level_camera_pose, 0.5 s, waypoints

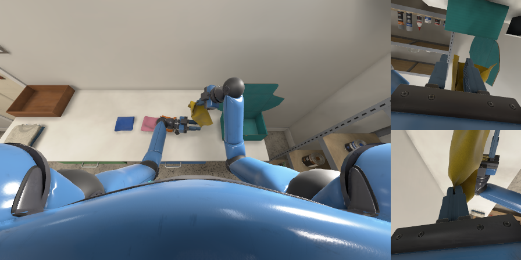R 23 522 422, -50 79 35, 0 40 -91, 2. L 21 722 399, 99 14 0, 0 0 100, 31. Base. Head 0 63. Camera 872, 0 89 46, 100 0 0
R506631355450579535500540409002 L505680350599514500500500600031 B500500500 E500500

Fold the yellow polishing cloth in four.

R506631355450579535500540409005 L510680350599515500500500600031
